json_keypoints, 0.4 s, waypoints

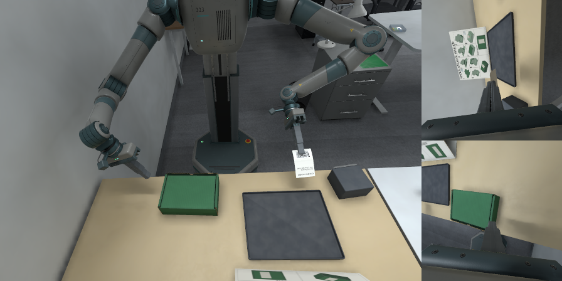R 703 -274 179, 0 37 -93, 0 -93 -37, 0. L 585 352 175, 90 10 -43, -42 -5 -90, 0. Base. Camera 1146 82 883, -66 -11 -74, -6 99 -9
{"right": {"points": [703.1, -318.2, 290.5, 703.3, -264.6, 182.6, 703.2, -283.2, 175.2]}, "left": {"points": [477.5, 340.2, 226.4, 581.1, 351.9, 166.2, 589.6, 352.9, 184.5]}, "base": [0.0, 0.0, 0.000]}

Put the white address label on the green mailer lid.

{"right": {"points": [703.2, -318.5, 290.1, 703.3, -264.9, 182.2, 703.3, -283.5, 174.8]}, "left": {"points": [509.7, 179.9, 227.7, 613.7, 187.5, 167.5, 622.2, 188.0, 185.6]}, "base": [-0.1, 0.0, 0.000]}
